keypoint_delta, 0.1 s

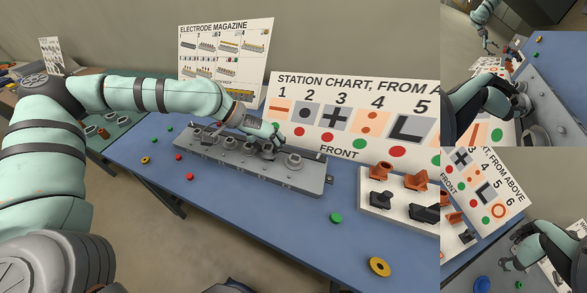R 480 251 109, 0 100 0, 29 0 96, 42, tips 13 12 104, 18 66 105, 3 66 106. L 72 323 272, 26 96 7, -91 22 35, 23, tips 13 -22 104, 18 -57 105, 3 -58 105. Base. Head 30 32. Camera 388, -12 73 67, 99 16 0

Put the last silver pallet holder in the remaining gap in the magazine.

R500500500t500500500i500500500m500500500 L501501501513498495486504505t502477492i499515495m500509497 B500500500
